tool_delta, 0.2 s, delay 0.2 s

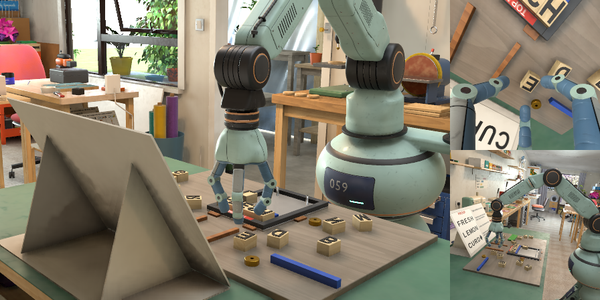R 34 332 948, 1 100 0, 80 -1 -60, 53, tips 0 -34 146, 30 17 147, -30 18 146. Base. Camera 412, 0 23 97, 100 -2 0

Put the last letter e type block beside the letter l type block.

R498499520501499501499t500500500i500500500m500500500
